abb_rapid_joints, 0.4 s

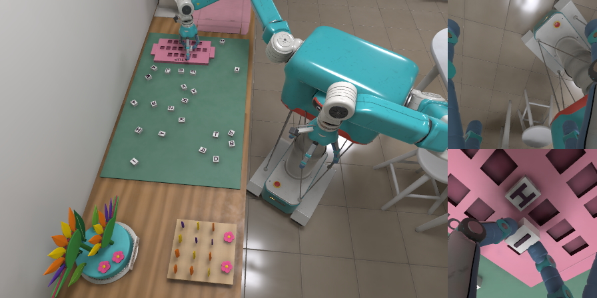R joints 82 144 -110 94 -68 72 15, 89 -727 56, 1 1 -100, -55 83 1, 18, tips 0 -15 123, 90 0 113, 0 16 123, -90 0 114. L joints 124 38 -78 83 -58 97 -16, 417 34 271, 0 0 -100, 0 -100 0, 126, tips 0 73 123, 73 0 123, 0 -73 123, -73 0 123. Torso joints 337. Base. Camera 929 49 983, -42 -28 -86, -58 82 2
T_ROB_R: MoveAbsJ [82.5,144.4,-109.6,93.6,-68.5,71.7,15.2], vmax, fine, tool0;
T_ROB_R: g_MoveTo 17.9;
T_ROB_R: Set_thumb [0.0,-15.5,123.1];
T_ROB_R: Set_index [89.8,0.0,113.4];
T_ROB_R: Set_middle [0.0,15.9,123.1];
T_ROB_R: Set_ring [-89.5,0.0,114.1];
T_ROB_L: MoveAbsJ [123.8,37.5,-78.1,83.0,-57.6,97.3,-15.8], vmax, fine, tool0;
T_ROB_L: g_MoveTo 126.1;
T_ROB_L: Set_thumb [0.0,72.7,123.1];
T_ROB_L: Set_index [72.8,0.0,123.1];
T_ROB_L: Set_middle [0.0,-72.8,123.1];
T_ROB_L: Set_ring [-72.8,0.0,123.1];
Set_torso [336.7];
Set_base [0.0,0.0,0.0];

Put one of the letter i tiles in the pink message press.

T_ROB_R: MoveAbsJ [82.4,141.2,-116.5,77.4,-61.9,70.6,1.2], vmax, fine, tool0;
T_ROB_R: g_MoveTo 3.1;
T_ROB_R: Set_thumb [0.0,-12.6,121.3];
T_ROB_R: Set_index [89.6,0.0,113.4];
T_ROB_R: Set_middle [0.0,12.1,121.4];
T_ROB_R: Set_ring [-89.4,0.0,114.2];
T_ROB_L: MoveAbsJ [123.7,37.5,-78.1,83.1,-57.6,97.2,-15.8], vmax, fine, tool0;
